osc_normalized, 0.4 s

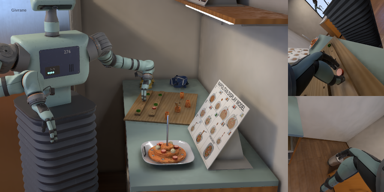R 418 -203 216, 0 0 -100, 100 0 0, 81, tips 13 -10 103, 18 89 104, 3 90 105. L -118 614 40, 0 0 -100, -74 67 0, 29, tips 12 -19 105, 18 -60 105, 4 -60 105. Base. Camera 1555 -618 752, -76 56 -32, 59 81 0

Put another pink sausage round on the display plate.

[0.000, 0.000, 0.000, 0.000, 0.000, 0.000, -1.00, 0.000, 0.000, 0.000, 0.000, 0.000, 0.000, 0.000, 0.000, 0.000, 0.000, 0.002, -0.028, 0.000, 0.000, 0.000, 0.33, 0.000, -0.008, 0.000, 0.000, 0.013, 0.000, 0.000, 0.009, 0.000, 0.000, 0.000, 0.000]
